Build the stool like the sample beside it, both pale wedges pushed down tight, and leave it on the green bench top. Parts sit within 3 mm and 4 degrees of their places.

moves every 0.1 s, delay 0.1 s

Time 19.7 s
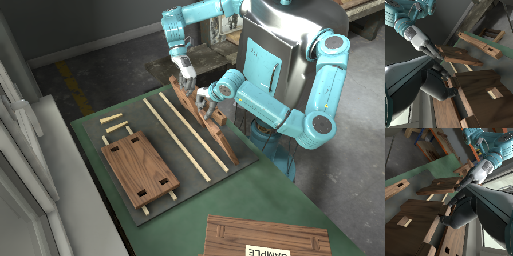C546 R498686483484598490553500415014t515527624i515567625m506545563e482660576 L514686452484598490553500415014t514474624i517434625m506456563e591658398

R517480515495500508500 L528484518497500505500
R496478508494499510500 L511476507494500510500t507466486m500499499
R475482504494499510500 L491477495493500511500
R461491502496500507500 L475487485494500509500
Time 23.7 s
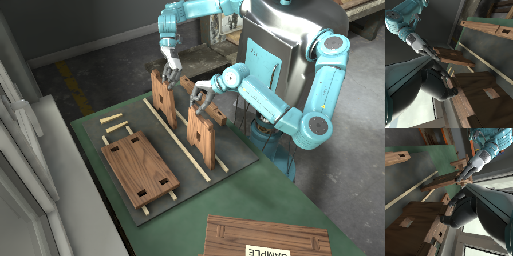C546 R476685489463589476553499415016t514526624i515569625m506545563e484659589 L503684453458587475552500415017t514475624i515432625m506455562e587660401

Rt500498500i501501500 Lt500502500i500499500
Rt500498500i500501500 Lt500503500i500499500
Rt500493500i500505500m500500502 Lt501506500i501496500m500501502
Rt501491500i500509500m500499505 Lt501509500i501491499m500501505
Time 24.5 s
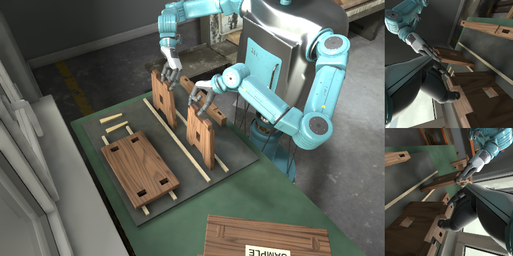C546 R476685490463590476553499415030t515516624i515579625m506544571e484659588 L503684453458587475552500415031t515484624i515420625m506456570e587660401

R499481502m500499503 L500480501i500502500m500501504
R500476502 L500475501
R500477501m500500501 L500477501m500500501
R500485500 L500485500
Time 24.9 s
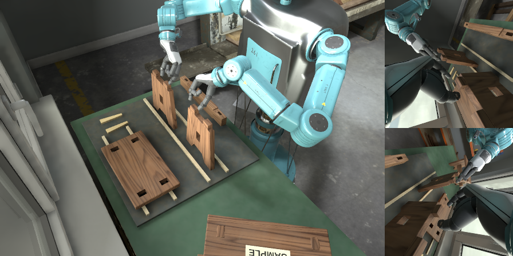C546 R476676490463590477553500415030t515516624i515578625m506543574e483655587 L503675453458587474552500415030t515484624i515423626m506457574e585656400

hold
hold
hold
B496499500
B486495500
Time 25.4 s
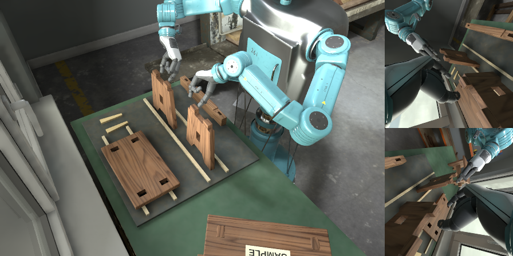C546 R476675490463590477553500415030t515516624i515578625m506544574e483655587 L503674453458587475552500415030t515484624i515423625m506456574e585655401

B472489499
B459485499
B451482499
B449481499
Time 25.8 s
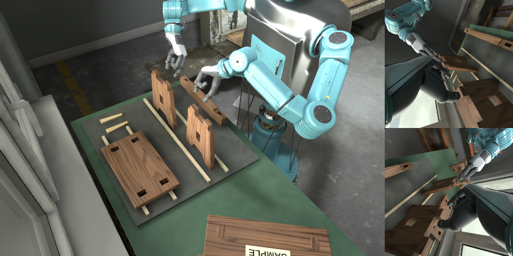C546 R484675502463590477553500415030t515516624i515578625m506544574e494655601 L512674465458587475552500415030t515484624i515423625m506456574e595655414

B452482499
B460485499
R500500499 B473490499
B488496500
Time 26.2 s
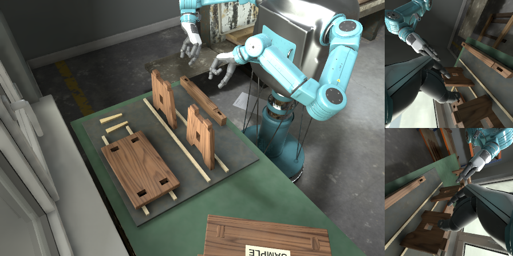C546 R498674519462590477553500415030t515516624i515578625m506544574e506655616 L525674482458587475552500414030t515484624i515423625m506456574e606655429

hold
hold
hold
hold
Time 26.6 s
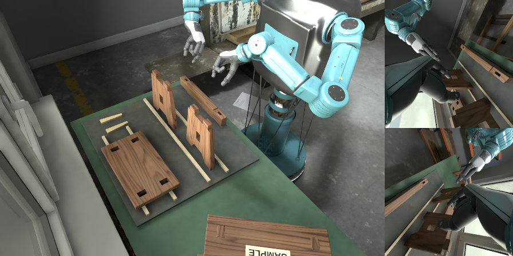C546 R498675520462590477553500415030t515516624i515578625m506544574e506655616 L526674483458587475552500414030t515484624i515423625m506456574e607655429

hold
hold
hold
Lt500501501i500497501m500500503
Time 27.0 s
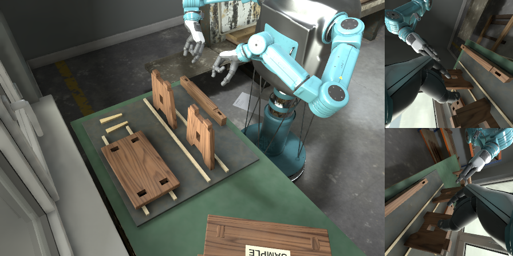C546 R499674520462590477553500415030t515516624i515578625m506544574e506655616 L526674483458587475552500414030t515484624i515422626m506456574e607655429

Lt500509501i501489501m499499517
Lt500519501i503481501m498480540
Lt500524499i505480499m498455546
Lt501520498i502483497m499445533
Li503491498m500457512
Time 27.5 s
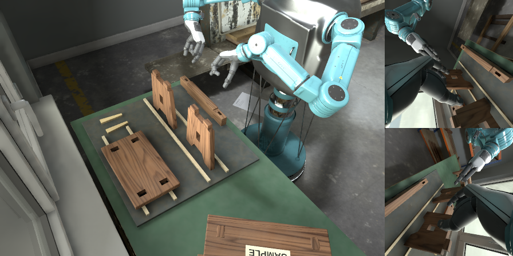C546 R499674520462590477553500415030t515516624i515578625m506544574e506655616 L526674483458587475552500414076t515505625i519401626m504428621e607655429

Lm500476500
hold
hold
Lt499500500
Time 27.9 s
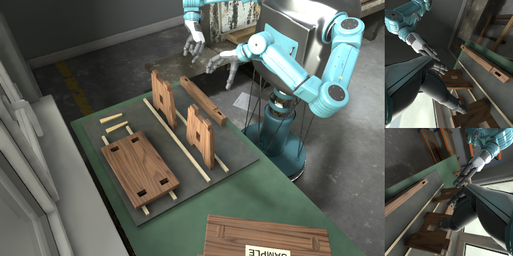C546 R499674520462590477553500415030t515516624i515578625m506544574e506655616 L526674483458587475552500414096t516512623i521395624m504395625e607655429

Rt500495501i501506501m500500508 Lm500499500
Rt500486502i503514502m499509529
Rt500478500i505523500m498536546
Rt501478498i505521498m498560540
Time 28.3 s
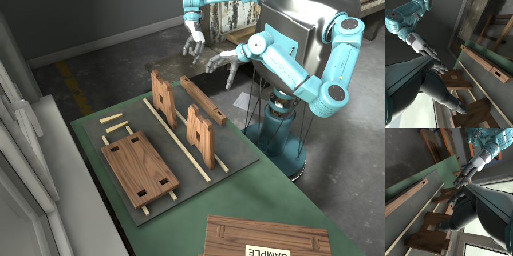C546 R499674520462590477553500415054t515503626i518592627m505552604e506655616 L526674483458587475552500414096t515512623i521394624m504394625e607655429

Ri502514497m499553521
Rt500492498i502506498m499527504
Rm500511499
hold
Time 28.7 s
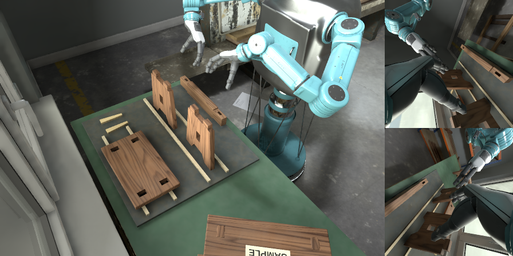C546 R499674520462590477553500415096t515488623i521605624m504603625e506655616 L526674483458587475552500414096t515512623i521394624m504393625e607655429

hold
R501502500500505498500t500504501i500497501m500498500 L498500496502496500500t500496501i500503501m500502500
R503505499499510497500t500512501i500489501m500492500 L496500492503491499500t500488501i500511501m500507500
R504508499499514496500t500517501i500484501m500487500 L494501488505486499500t500483501i500516501m500513500
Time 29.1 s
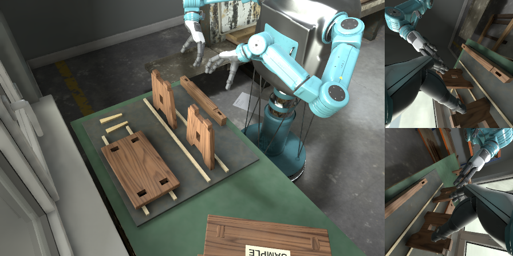C546 R499675520463590479547498411095t515492624i521602625m504603625e506655617 L525674481460588474557502418096t515508624i521399625m504396625e607655429

R505509499499517495500t500514500i500487500m500487500 L493501486506484499500t500486500i500513500m500513500
R505509499499518494500t500513500i500488500m500487500 L493501485506484499500t500487500i500511500m500513500
R505509499498518494500t500512500i500488500m500488500 L492501485506484498500t500487500i500512500m500512500
R505509499498518494500t500506500i500494500m500488500 L492501485506483498500t500487500i500512500m500512500
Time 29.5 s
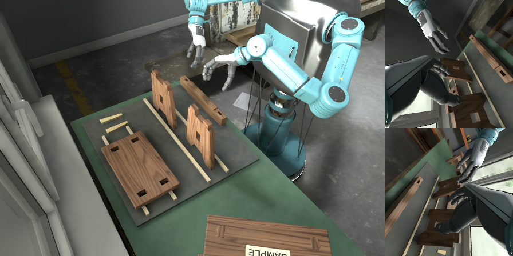C546 R501679520466593486522494403060t515510624i521584625m504586625e507658617 L522674475469591474575507434060t515490624i521416625m504413625e607656430

R505509499499518494500t500505500i500495500m500495500 L492501485506483499500t500495500i500510500m500512500
R505509499499518494500m500496500 L493501485505483499500t500497500i500505500m500505500
R505509499499518494500t500507500i500494500m500499500 L493501484505483499500t500498500m500505500
R505510499499518494500t500501500i500499500m500498500 L492500485506484499500i500501500m500503500
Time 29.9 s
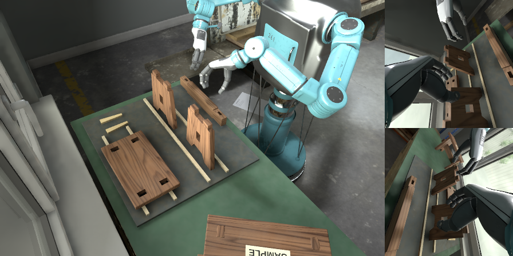C546 R504683519471596493495491401048t515516624i521578625m504580625e507661615 L519675469477594475589510455044t515483624i521425625m504423625e606657430

R505510499499518494500t500506500i500495500m500498500 L492500485506484499500t501495500i500505500
R505509499499518494500t500498500i500501500m500499500 L493501485506484498500t500499500i500501500
R505509500499518494500 L493501484506483498500t500494500i500504500m500502500
R504509500499518495500 L493501484506483499500t500501500i500498500m500501500
